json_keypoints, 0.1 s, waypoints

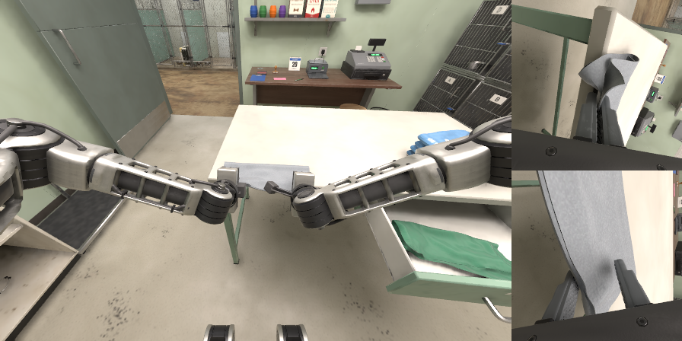R 484 -127 842, 81 -8 -58, 58 -5 81, 44. L 494 63 853, 83 -8 -56, 55 -6 83, 3. Base. Head 0 43. Camera 123 0 1244, 73 0 -68, 0 -100 0
{"right": {"points": [387.0, -117.8, 911.5, 465.6, -125.5, 815.7, 502.7, -129.0, 867.6]}, "left": {"points": [394.7, 73.2, 919.9, 500.4, 62.6, 862.8, 487.4, 64.0, 843.4]}, "base": [0.0, 0.0, 0.000], "head": [-0.001, 0.749]}

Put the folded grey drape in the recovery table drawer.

{"right": {"points": [384.8, -117.5, 914.9, 463.4, -125.3, 819.1, 500.5, -128.7, 871.0]}, "left": {"points": [394.9, 72.9, 919.5, 500.3, 62.7, 862.0, 488.1, 64.0, 843.7]}, "base": [0.1, 0.0, 0.000], "head": [0.000, 0.747]}
